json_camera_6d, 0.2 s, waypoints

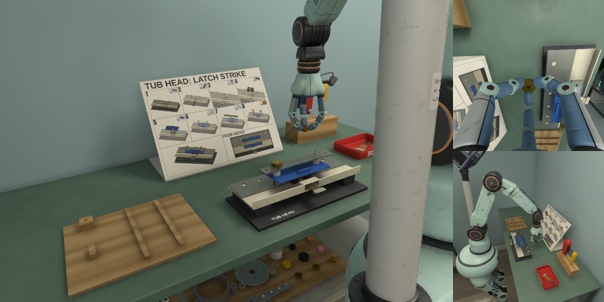R 226 -75 890, 4 92 40, -7 40 -91, 19, tips 0 -17 146, 16 9 146, -15 9 146. Base. Camera 422, -4 -92 -39
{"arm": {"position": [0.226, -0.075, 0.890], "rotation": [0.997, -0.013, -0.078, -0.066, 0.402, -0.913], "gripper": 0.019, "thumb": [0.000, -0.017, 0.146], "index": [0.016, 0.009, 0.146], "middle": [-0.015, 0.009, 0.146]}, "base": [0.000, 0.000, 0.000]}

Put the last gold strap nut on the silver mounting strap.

{"arm": {"position": [0.224, -0.086, 0.838], "rotation": [0.999, -0.027, -0.027, -0.015, 0.391, -0.920], "gripper": 0.004, "thumb": [0.000, -0.004, 0.140], "index": [0.001, 0.001, 0.138], "middle": [0.001, 0.000, 0.137]}, "base": [0.000, 0.000, 0.000]}
